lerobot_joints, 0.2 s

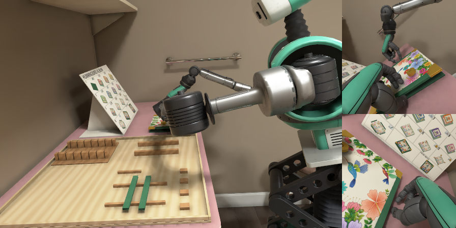R joints 43 49 -9 93 55 -76 -4, 608 -377 26, -1 -1 -100, 97 23 -1, 4, tips 16 33 124, 16 60 125, 6 44 75, -10 40 66, -22 39 59. L joints 93 20 -94 85 108 -20 -32, 551 -168 24, 11 -44 -89, -21 87 -45, 23, tips 15 -29 124, 23 -69 125, 6 -65 123, -10 -40 66, -21 -39 59. Torso joints 144. Base. Camera 183 928 385, 31 -91 -26, -95 -31 -7
{"right_j1.pos": 43.3, "right_j2.pos": 49.2, "right_j3.pos": -9.3, "right_j4.pos": 93.0, "right_j5.pos": 55.2, "right_j6.pos": -76.3, "right_j7.pos": -4.1, "right_grip.pos": 4, "right_thumb_x.pos": 15.6, "right_thumb_y.pos": 33.0, "right_thumb_z.pos": 124.0, "right_index_x.pos": 15.5, "right_index_y.pos": 60.4, "right_index_z.pos": 125.1, "right_middle_x.pos": 6.1, "right_middle_y.pos": 43.7, "right_middle_z.pos": 74.6, "right_ring_x.pos": -9.6, "right_ring_y.pos": 40.0, "right_ring_z.pos": 65.8, "right_little_x.pos": -21.6, "right_little_y.pos": 39.3, "right_little_z.pos": 59.4, "left_j1.pos": 93.2, "left_j2.pos": 20.2, "left_j3.pos": -94.1, "left_j4.pos": 84.6, "left_j5.pos": 108.4, "left_j6.pos": -19.6, "left_j7.pos": -32.2, "left_grip.pos": 24, "left_thumb_x.pos": 14.9, "left_thumb_y.pos": -29.0, "left_thumb_z.pos": 123.7, "left_index_x.pos": 23.2, "left_index_y.pos": -68.8, "left_index_z.pos": 125.1, "left_middle_x.pos": 6.1, "left_middle_y.pos": -65.4, "left_middle_z.pos": 123.5, "left_ring_x.pos": -9.7, "left_ring_y.pos": -40.0, "left_ring_z.pos": 66.0, "left_little_x.pos": -21.0, "left_little_y.pos": -39.2, "left_little_z.pos": 59.4, "t1.pos": 143.7, "forward.pos": 0.0, "left.pos": 0.0, "turn_left.pos": 0.0}

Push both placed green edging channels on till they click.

{"right_j1.pos": 43.3, "right_j2.pos": 49.2, "right_j3.pos": -9.4, "right_j4.pos": 92.9, "right_j5.pos": 55.1, "right_j6.pos": -76.4, "right_j7.pos": -4.1, "right_grip.pos": 5, "right_thumb_x.pos": 15.4, "right_thumb_y.pos": 32.9, "right_thumb_z.pos": 124.0, "right_index_x.pos": 15.3, "right_index_y.pos": 60.9, "right_index_z.pos": 125.2, "right_middle_x.pos": 6.1, "right_middle_y.pos": 43.6, "right_middle_z.pos": 74.5, "right_ring_x.pos": -9.6, "right_ring_y.pos": 39.9, "right_ring_z.pos": 65.7, "right_little_x.pos": -21.3, "right_little_y.pos": 39.4, "right_little_z.pos": 59.1, "left_j1.pos": 94.0, "left_j2.pos": 19.9, "left_j3.pos": -94.6, "left_j4.pos": 84.4, "left_j5.pos": 108.2, "left_j6.pos": -20.1, "left_j7.pos": -31.1, "left_grip.pos": 8, "left_thumb_x.pos": 16.7, "left_thumb_y.pos": -40.9, "left_thumb_z.pos": 119.8, "left_index_x.pos": 23.2, "left_index_y.pos": -68.8, "left_index_z.pos": 125.3, "left_middle_x.pos": 6.0, "left_middle_y.pos": -60.4, "left_middle_z.pos": 123.6, "left_ring_x.pos": -9.7, "left_ring_y.pos": -39.9, "left_ring_z.pos": 66.0, "left_little_x.pos": -21.6, "left_little_y.pos": -39.0, "left_little_z.pos": 59.4, "t1.pos": 143.7, "forward.pos": 0.0, "left.pos": 0.1, "turn_left.pos": 0.0}
